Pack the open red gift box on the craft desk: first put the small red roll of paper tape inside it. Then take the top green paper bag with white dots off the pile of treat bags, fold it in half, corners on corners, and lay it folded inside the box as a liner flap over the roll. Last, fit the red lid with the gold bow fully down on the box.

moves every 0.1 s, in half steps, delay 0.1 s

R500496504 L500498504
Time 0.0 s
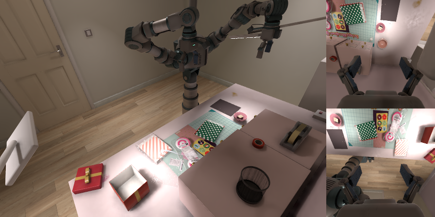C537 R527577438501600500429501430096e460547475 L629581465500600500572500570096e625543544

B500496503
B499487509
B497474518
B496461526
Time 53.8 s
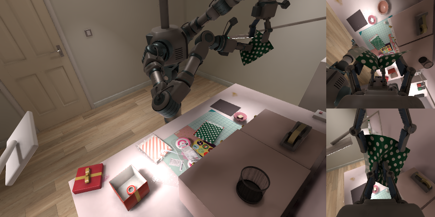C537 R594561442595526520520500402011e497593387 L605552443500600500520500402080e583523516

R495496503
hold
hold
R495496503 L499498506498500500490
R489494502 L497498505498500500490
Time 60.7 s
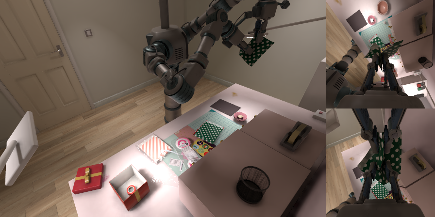C537 R595563441575565515520500402024e511577388 L605552443500600500520500402009e583522517

hold
R499498504
hold
hold
R499496504
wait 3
R499496504500500500506 L497498505500500500508
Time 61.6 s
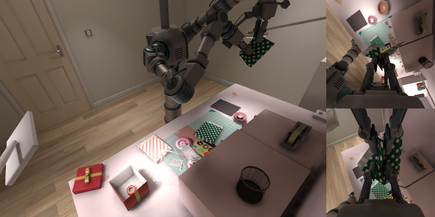C537 R595564441574565515520500402024e511577388 L605552443500600500520500402014e583522517

hold
hold
L499498506
hold
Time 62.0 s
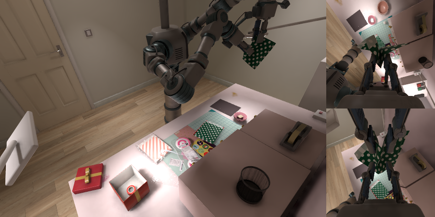C537 R595564441574565515520500402030e511577388 L605552443500600500520500402022e583522517

hold
hold
hold
hold
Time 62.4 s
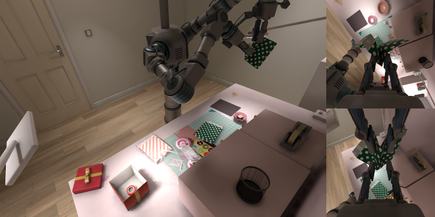C537 R595564441574565515520500402030e511577388 L605552443500600500520500402022e583523517

hold
hold
hold
hold
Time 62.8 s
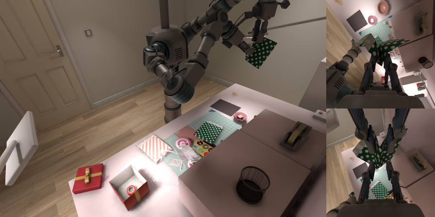C537 R595564441574565515520500402030e511577388 L605552443500600500520500402022e583523517

hold
hold
hold
R489496502500500500503 L499498506500498500489
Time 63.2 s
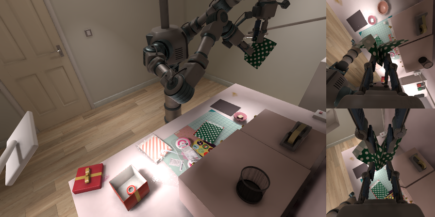C537 R595564441574565515520500402030e511577388 L605552443500600500520500402022e583523517

R476492498500500498510
R454486495 L497498505498500500500
R434482490500500500508
R425482488 L497498505500500500497
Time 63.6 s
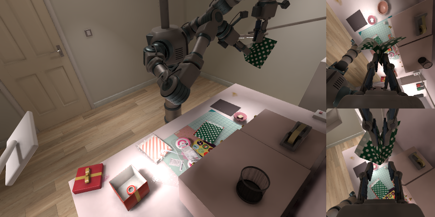C537 R588562440575564515520500402042e507577387 L605552443500600500520500402011e583522517

R429482489500500500504 L499498506500502500500
R448486494 L499498506500516500500
R467490498 L499498506500534500500
R485494501 L501498506500556500500
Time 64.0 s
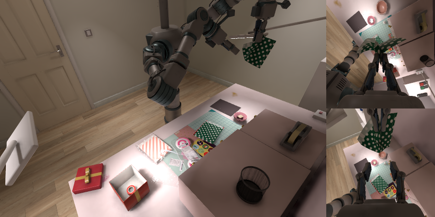C537 R575559437575564515520500402050e495575384 L604552443500600500512500401007e583522517

R497496503 L501498506500574500500
L499498506498592500500
L499498506498602500500
L499498506500606500500
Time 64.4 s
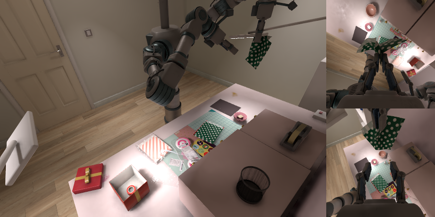C537 R574559437575564515520500402050e493575384 L605552443500600500455500411006e585524517

L497498505500606500500
L497498503500598500500
L499498506498586500500
L497498505500566500500
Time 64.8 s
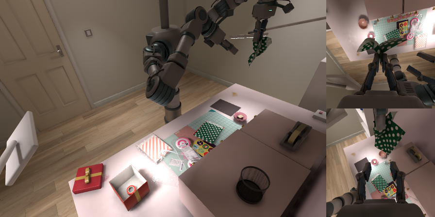C537 R574559437575564515520500402050e493575384 L605552443500600500406500465006e586525516

L499498506500546500500
L497498505500524500500
hold
hold
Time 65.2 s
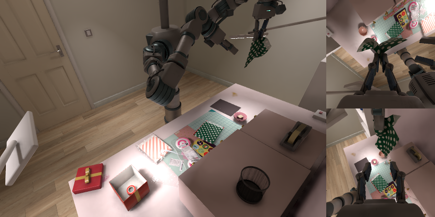C537 R574559437575564515520500402050e493575384 L605552443500600500400500494006e586526516

hold
R509500506 L499498506498518500500
R520504509500498498497 L499498506498540500500
R532506512 L499498506500554500500
R538508511500500498495 L499498504500558500500
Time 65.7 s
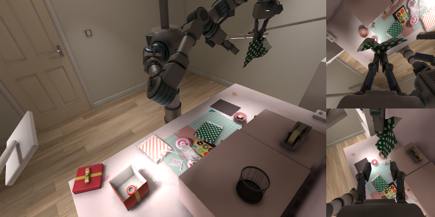C537 R576560438575564516520500402050e495576384 L605552443500600500400500508006e587526517

R540508512 L499498504500552500500
R542510512499502498500 L497498505500542500500
R542508512499500496500 L497498505500524500500
R538508513501500496497
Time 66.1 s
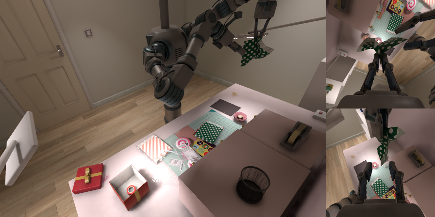C537 R585562439576563516520500402045e502578386 L605552443500600500410500544006e587527516

R533508510
R525506508
R513500507
hold
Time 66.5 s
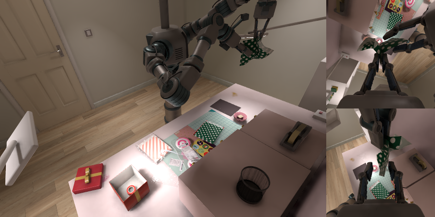C537 R593565441577562516520500402042e507580387 L605552443500600500412500548006e587527516

R497496503
hold
hold
hold
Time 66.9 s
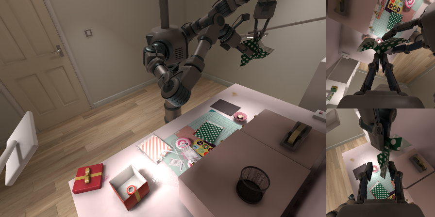C537 R593565441577562516520500402042e508580387 L605552443500600500412500547006e587527516

hold
hold
hold
hold
